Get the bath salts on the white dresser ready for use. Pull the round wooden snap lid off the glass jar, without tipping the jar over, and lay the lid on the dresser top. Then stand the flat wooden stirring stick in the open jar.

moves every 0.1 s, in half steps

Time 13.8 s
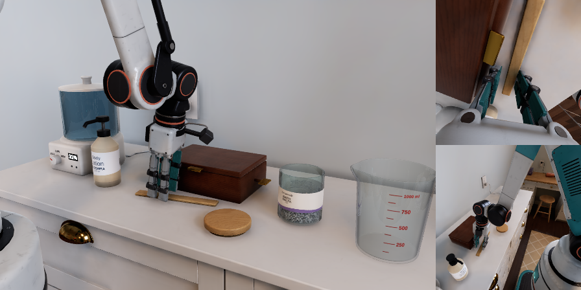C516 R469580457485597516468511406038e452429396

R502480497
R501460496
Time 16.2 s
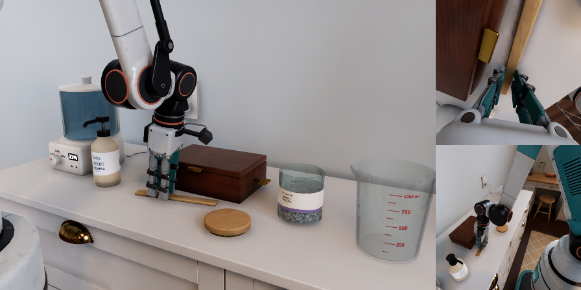C516 R468579455484597516470511405023e451427395

R470488490500522500500
R469502491502524501500
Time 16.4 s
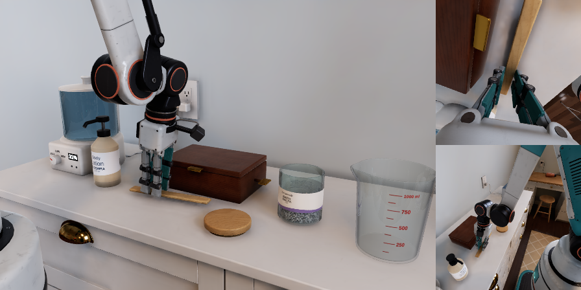C516 R464578454486597518462511408023e448426393

R478512493502516501500
R486516495499508502500
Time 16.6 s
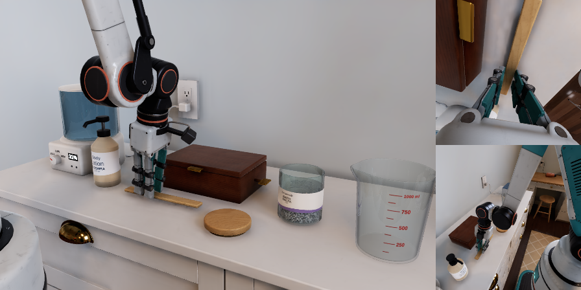C516 R461579454487597519456512411023e447426394

R495512496499504502500
hold
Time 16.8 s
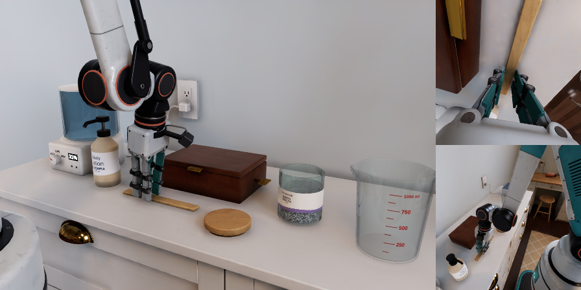C516 R460580454487597519454511412023e448426395

hold
R502500497500500500525
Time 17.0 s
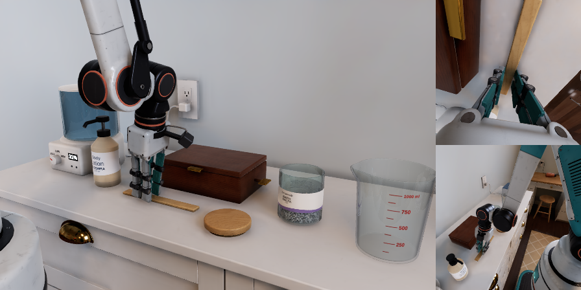C516 R460580453487597519454511412023e448426395

hold
hold
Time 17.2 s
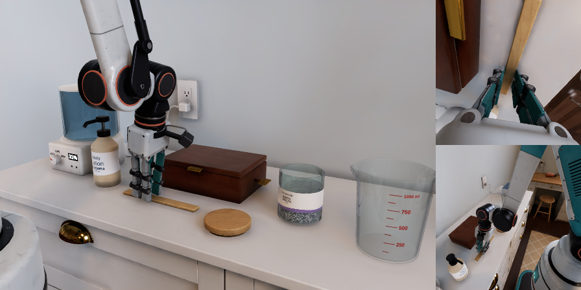C516 R460580453487597519454511412030e448426395

hold
hold
